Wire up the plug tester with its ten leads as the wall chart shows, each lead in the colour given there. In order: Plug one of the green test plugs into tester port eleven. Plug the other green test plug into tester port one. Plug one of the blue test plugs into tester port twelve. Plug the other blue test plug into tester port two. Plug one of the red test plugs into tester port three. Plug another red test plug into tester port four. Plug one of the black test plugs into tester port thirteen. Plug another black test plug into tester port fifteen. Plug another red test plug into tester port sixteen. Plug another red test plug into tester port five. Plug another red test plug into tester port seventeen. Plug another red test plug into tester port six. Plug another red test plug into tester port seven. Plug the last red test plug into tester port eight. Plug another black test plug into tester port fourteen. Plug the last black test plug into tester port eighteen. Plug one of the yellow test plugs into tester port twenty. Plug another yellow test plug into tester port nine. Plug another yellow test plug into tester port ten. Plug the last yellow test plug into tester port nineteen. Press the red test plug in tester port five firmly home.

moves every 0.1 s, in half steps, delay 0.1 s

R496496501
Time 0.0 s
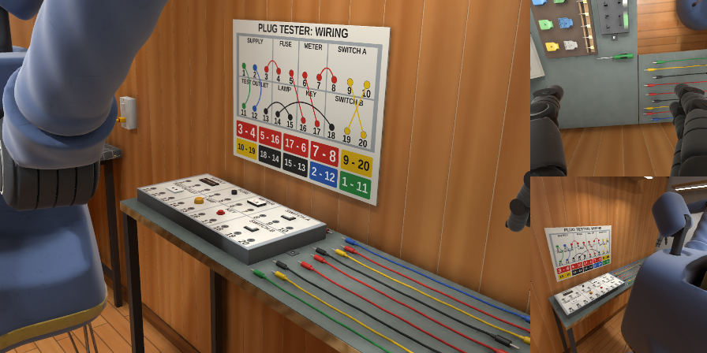C517 R596567393500600500449501586152t500408677i515590678m485590678e487466370

B497501500
B488503499
B476506499
B465509498
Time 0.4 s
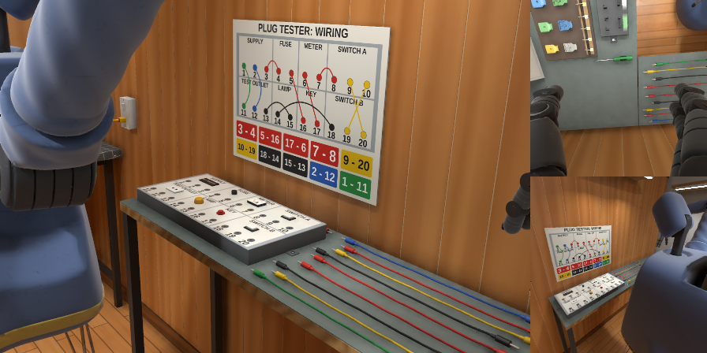C517 R592567392500600500449500586152t500408677i515590678m485590678e481466368

B455512497
B446514497
B440516497
B437517496
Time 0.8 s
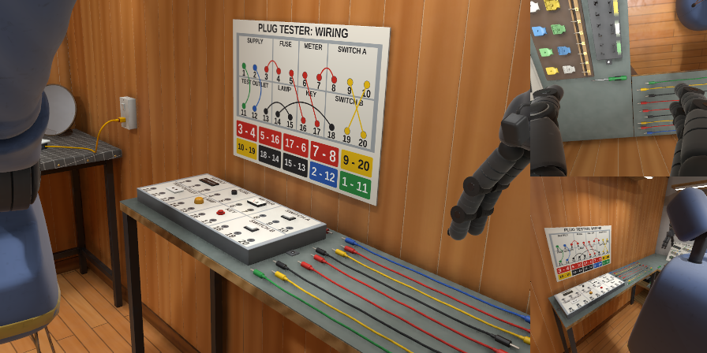C517 R565566382500600500450500586152t500408677i515590678m485590678e459466361

B435517495
B437516496
B441515496
B447514496
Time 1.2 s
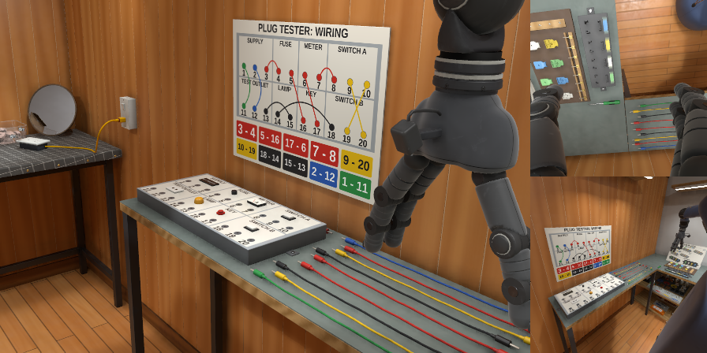C517 R539566372500600500451500587152t500408677i515590678m485590678e432466353

B455512497
B465509498
B477506498
B489503499
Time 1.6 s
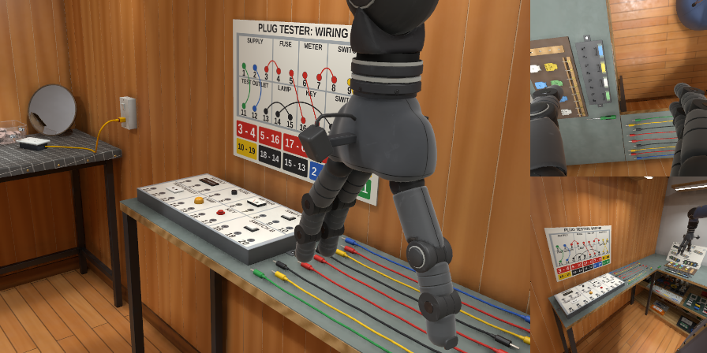C517 R525566368501600500451501587152t500408677i515590678m485590678e416466348

hold
hold
hold
hold
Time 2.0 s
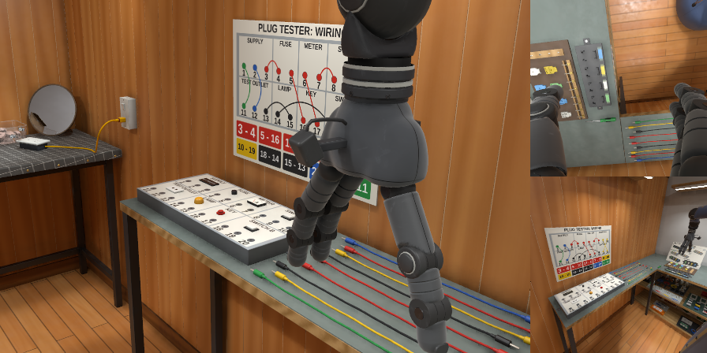C517 R526567368500600500451500587152t500408677i515590678m485590678e415466348

hold
hold
hold
hold
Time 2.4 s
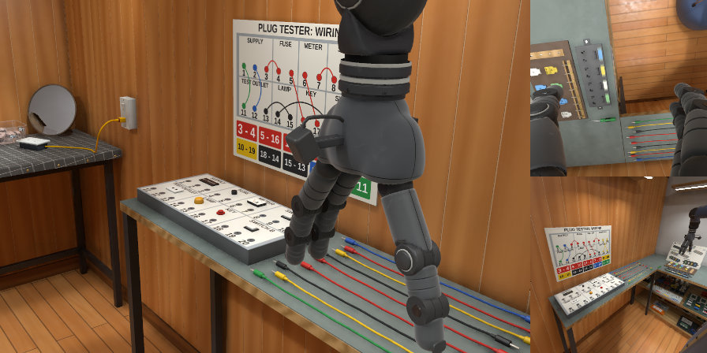C517 R525567368500600500451500587152t500408677i515590678m485590678e415466348

R496492501
R496486501e506496499
R496480501e508490498
R496474501e510482498
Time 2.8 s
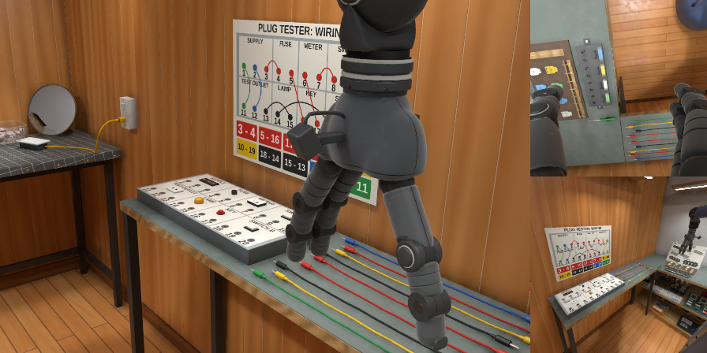C517 R525565368500600500451500587152t500408677i515590678m485590678e415464348

R496470501e508478500
R498462500e508470500
R496456501e508466500
R496448503e507460503
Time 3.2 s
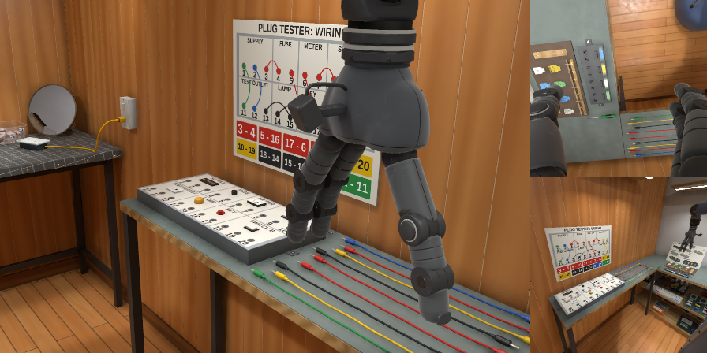C517 R525556368500600500451500587152t500408677i515590678m485590678e415457348

R496444503e507458505
R498446500e509460502
R498450500e508462500
R496456501e508464500
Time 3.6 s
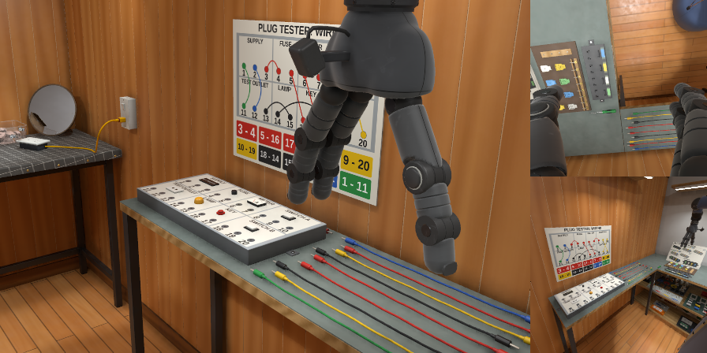C517 R525547368500600500451500587152t500408677i515590678m485590678e415447348

R496456501e508464500
R496456501e508464500
R496454501e508464500
R496456501e508464500
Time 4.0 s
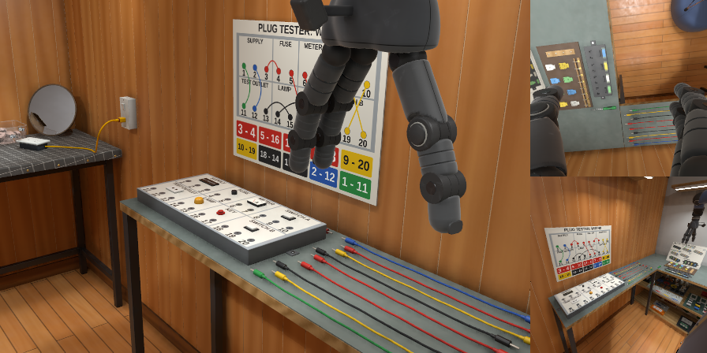C517 R525538368500600500451500587152t500408677i515590678m485590678e414438348

R496454501e508464500
R498454500e510464500
R498456502e510464498
R496454503e510462498
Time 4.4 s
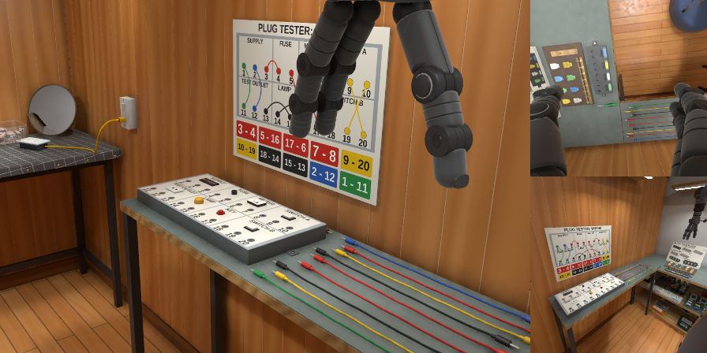C517 R525529368500600500451500587152t500408677i515590678m485590678e415429348

R496450501e508460500
R496450501e508460500
R496452501e508460500
R496450501e508460500
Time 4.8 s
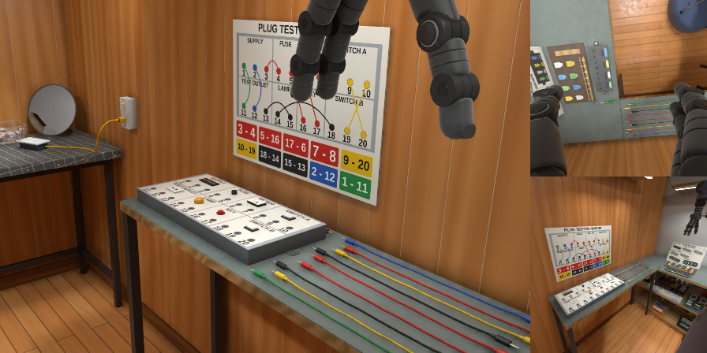C517 R525520368500600500451500587152t500408677i515590678m485590678e414420348

R496452501e508462500
R496454503e508464500
R496456503e510464500
R496452501e508462500
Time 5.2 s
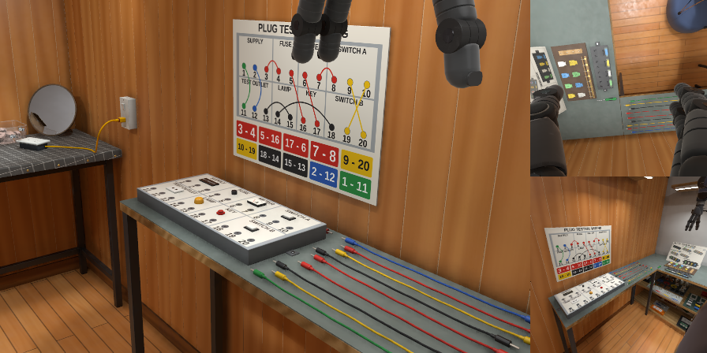C517 R525511368500600500451500587152t500408677i515590678m485590678e414411348

R496452501e508462500
R496454501e508464500
R496458501e510466500
R496456501e510464500
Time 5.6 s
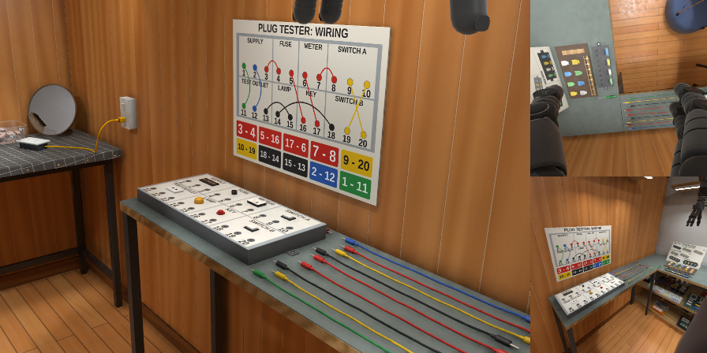C517 R525502368500600500451500587152t500408677i515590678m485590678e414402348

R496452501e508460500
R496450503e508460500
R496452503e510462500
R496450501e511462502
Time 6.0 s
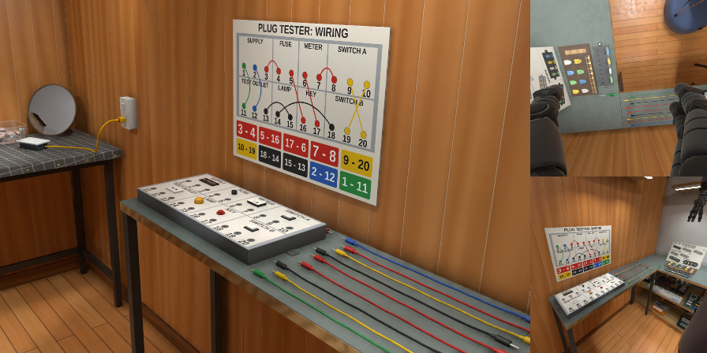C517 R525491368500600500451500587152t500408677i515590678m485590678e414392348

R496452501e509462502
R496456501e508464500
R496456501e510464500
R496456501e510464500
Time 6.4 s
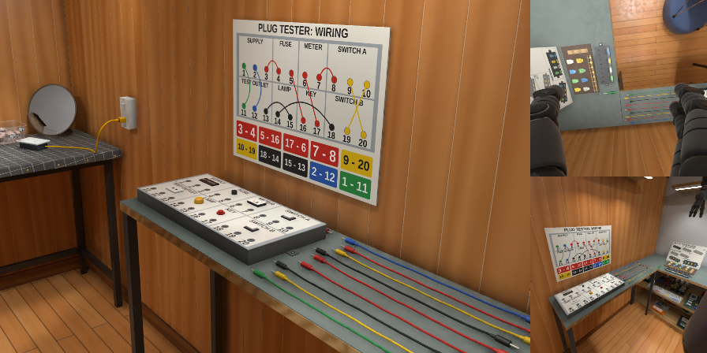C517 R525483368500600500451500587152t500408677i515590678m485590678e414383348

R495454503e508462500
R495452503e508462500
R496450501e511462502
R496454501e510464500
